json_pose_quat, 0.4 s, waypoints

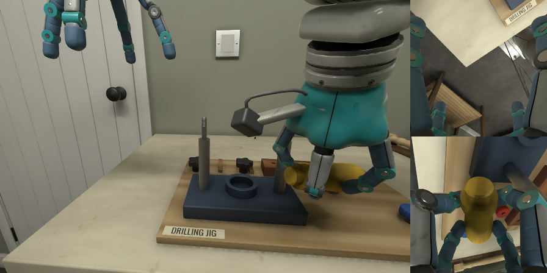R 368 -158 99, 30 -21 -93, 71 -60 37, 40, tips 0 -24 121, 24 0 122, 0 29 123, -29 0 123. L 432 101 250, 0 0 -100, 0 -100 0, 126, tips 0 73 123, 73 0 123, 0 -73 123, -73 0 123. Base. Camera 170 -5 214, 95 -5 -30, -5 -100 0
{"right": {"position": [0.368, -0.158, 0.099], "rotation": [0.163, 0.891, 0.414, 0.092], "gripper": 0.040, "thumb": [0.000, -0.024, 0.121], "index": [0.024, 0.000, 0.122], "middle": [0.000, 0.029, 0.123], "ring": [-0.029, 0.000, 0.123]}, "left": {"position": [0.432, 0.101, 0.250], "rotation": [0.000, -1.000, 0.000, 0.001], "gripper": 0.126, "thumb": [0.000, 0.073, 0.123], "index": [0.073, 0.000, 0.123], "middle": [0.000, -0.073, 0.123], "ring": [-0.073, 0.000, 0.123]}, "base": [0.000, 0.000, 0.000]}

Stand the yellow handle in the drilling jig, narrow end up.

{"right": {"position": [0.377, -0.126, 0.112], "rotation": [0.139, 0.945, 0.201, 0.219], "gripper": 0.025, "thumb": [-0.001, -0.009, 0.114], "index": [0.000, 0.004, 0.110], "middle": [-0.004, -0.004, 0.105], "ring": [0.003, 0.004, 0.106]}, "left": {"rotation": [0.000, -1.000, 0.000, 0.000]}}
